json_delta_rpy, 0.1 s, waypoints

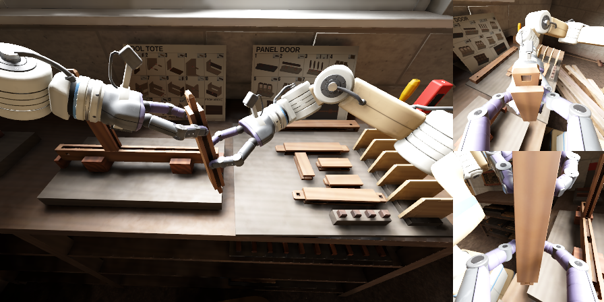R 394 -18 202, -30 90 -33, 95 26 -15, 31, tips 0 -22 145, 0 26 146. L 402 5 286, 17 -87 -47, -95 -27 16, 35, tips 0 24 146, 0 -27 147. Base. Head -8 44. Camera 108 -11 502, 70 -10 -70, -14 -99 0

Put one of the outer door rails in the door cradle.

{"right": {"position": {"x": 0.4, "y": 0.4, "z": -0.4}, "rotation": {"roll": -0.3, "pitch": -0.1, "yaw": 0.1}, "grip": 0.14, "thumb": {"thumb_x": 0.0, "thumb_y": 31.1, "thumb_z": -15.0}, "index": {"index_x": 0.0, "index_y": -47.9, "index_z": -29.0}}, "left": {"position": {"x": 0.1, "y": 0.9, "z": 1.1}, "grip": 0.13, "thumb": {"thumb_x": 0.0, "thumb_y": -33.4, "thumb_z": -17.4}, "index": {"index_x": 0.0, "index_y": 47.8, "index_z": -27.8}}, "base": {"forward": 0.3, "left": 0.3, "turn_left": 0.0}}
